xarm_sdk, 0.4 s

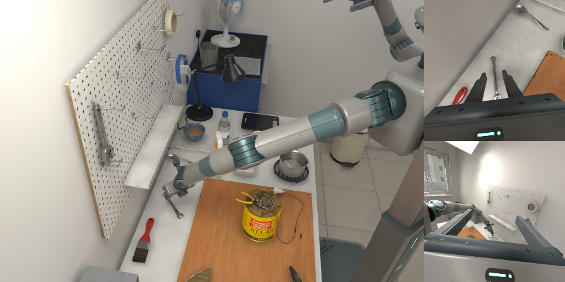R 526 -87 1554, -2 100 -7, 100 2 -3, 128. L 569 713 828, 50 -3 -86, -5 -100 1, 46. Camera -439 1258 2052, 63 -47 -62, -57 -82 3
right.set_servo_cartesian([525.7, -87.3, 1553.6, -160.4, -85.6, 71.6])
right.set_gripper_position(850)
left.set_servo_cartesian([568.9, 713.3, 827.9, 179.6, -30.1, -2.7])
left.set_gripper_position(307)

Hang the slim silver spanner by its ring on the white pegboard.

right.set_servo_cartesian([526.0, -87.4, 1553.5, -160.6, -85.7, 71.8])
left.set_servo_cartesian([583.4, 714.5, 790.2, 179.9, -30.2, -2.7])
